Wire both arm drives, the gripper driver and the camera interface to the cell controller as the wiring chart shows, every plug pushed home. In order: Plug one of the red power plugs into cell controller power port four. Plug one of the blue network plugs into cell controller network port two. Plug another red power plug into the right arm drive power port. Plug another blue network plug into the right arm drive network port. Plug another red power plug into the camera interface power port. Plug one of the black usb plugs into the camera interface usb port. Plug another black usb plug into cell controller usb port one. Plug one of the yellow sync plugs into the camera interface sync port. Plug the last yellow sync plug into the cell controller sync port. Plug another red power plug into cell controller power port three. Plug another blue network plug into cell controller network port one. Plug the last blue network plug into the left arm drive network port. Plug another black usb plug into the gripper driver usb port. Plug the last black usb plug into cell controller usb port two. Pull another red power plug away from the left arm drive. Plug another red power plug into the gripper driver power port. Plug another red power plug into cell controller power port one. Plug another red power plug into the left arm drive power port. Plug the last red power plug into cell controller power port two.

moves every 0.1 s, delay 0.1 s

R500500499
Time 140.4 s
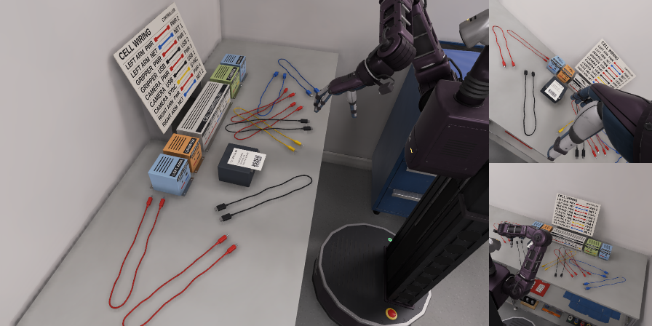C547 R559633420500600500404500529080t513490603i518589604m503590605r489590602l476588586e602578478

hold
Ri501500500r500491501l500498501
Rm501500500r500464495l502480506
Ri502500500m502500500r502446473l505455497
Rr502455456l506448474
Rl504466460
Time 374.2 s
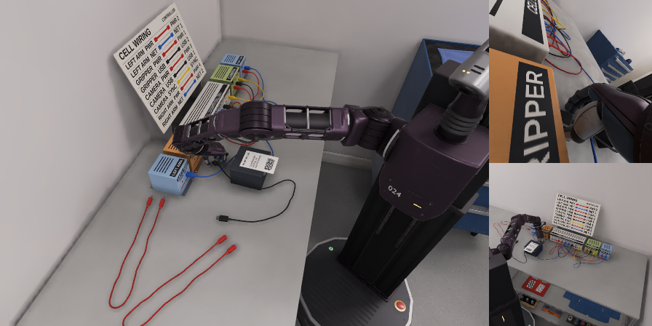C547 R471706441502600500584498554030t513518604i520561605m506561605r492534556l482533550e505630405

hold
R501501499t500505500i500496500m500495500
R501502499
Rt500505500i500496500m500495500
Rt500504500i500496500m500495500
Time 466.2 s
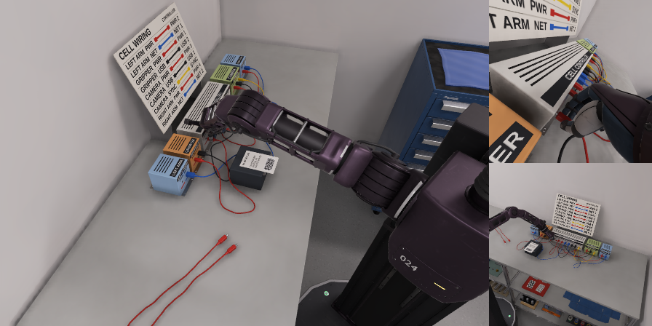C547 R467697463484599504522499598006t512528604i519547605m506547605r491536547l482535543e502615393

R493499499i498487495
R492499499
R491500499
R490500499
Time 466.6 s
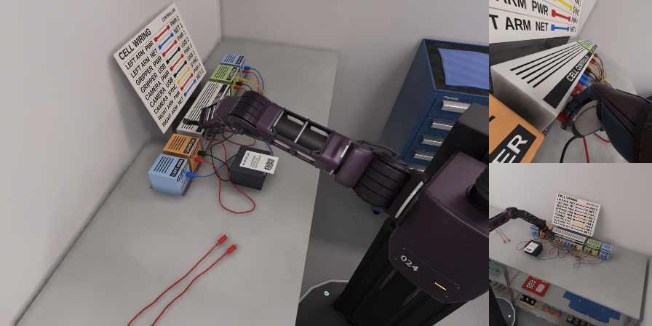C547 R466697464484599504522499597006t510528604i519547605m505547606r491536547l482535543e502616394

R489500498t506526489m499486493
R489500498
hold
hold
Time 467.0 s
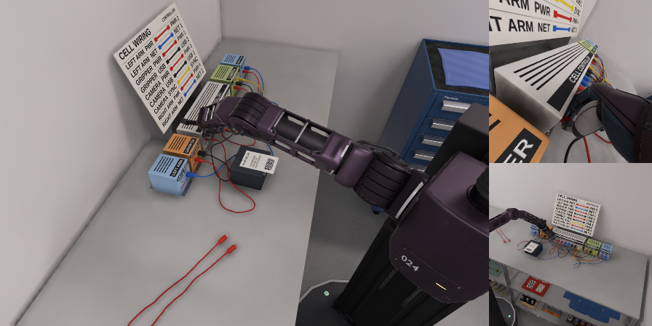C547 R465697464484599504522499597006t510528604i520547605m505547606r491536547l482535543e502618394

hold
R495500498
R498500498t508526488m499486492
R500499497
R502499497
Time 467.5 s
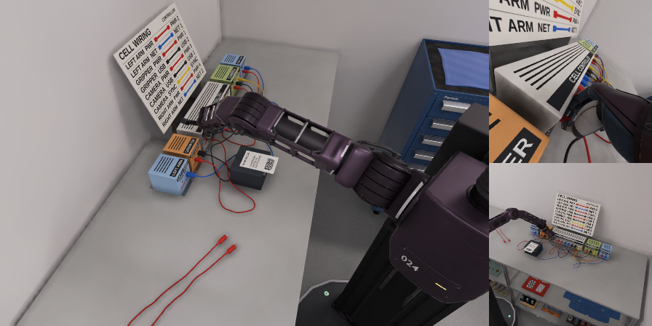C547 R465697464484599504522499598006t511528604i520547605m502546605r491536547l482535543e502616394

R503499498
R502499498
hold
hold
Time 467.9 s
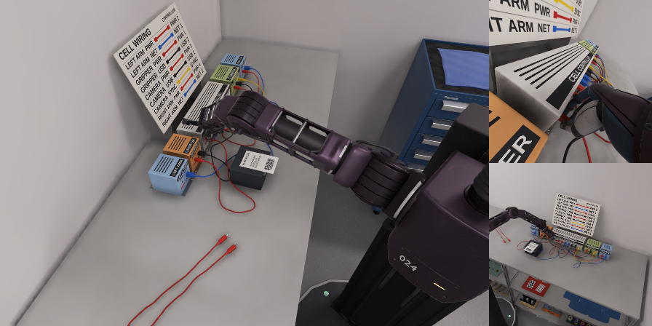C547 R465697464483598504521499598006t512528604i520547605m501546605r491536547l482535543e502615393

Rt504526489
hold
R502499498
hold
hold
Rt503527488i497486494
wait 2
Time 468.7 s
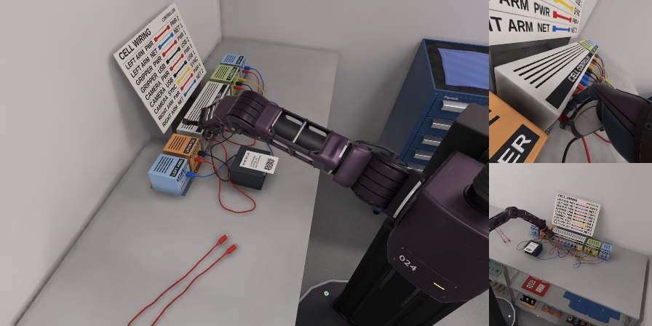C547 R465697464483598504522499598006t513528604i519547605m501546605r491536547l482535543e502615393

Rt501514495i499493497m503491495
R502498499t501500500i501500500m500499500
R502497499t500498500i501502500m499502500
R502495499t500496500i500504500m498504500
R503489498t500496500i500506500m500507500r500500501l500500501
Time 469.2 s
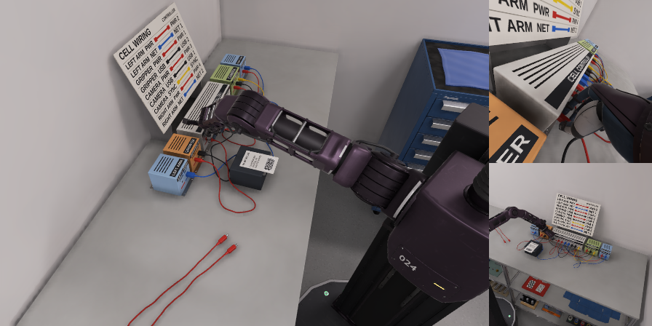C547 R466696464483598504522499598011t513525605i520550605m500547605r491536547l482535543e502615393

R505483497m502507500r500499504l501498502
R508481496t499500500m504505500r500499503l500498504
R510482496t500502500r500499505l500499502
R508488497r500499504l501499503
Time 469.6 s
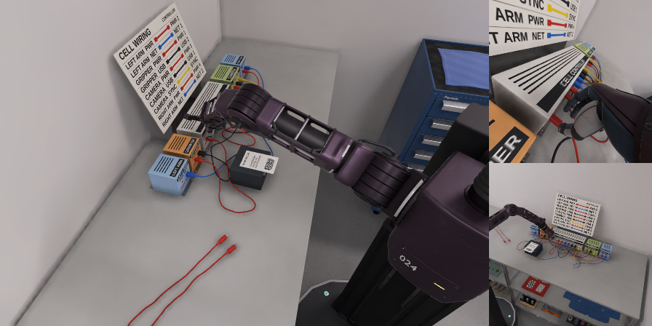C547 R468690463483598504522499598019t512523605i520555606m503554605r491534551l482533546e502608391

Rm502500500r500499504l501500504
R501499499r500500502
Rr500500502
Rl500500501
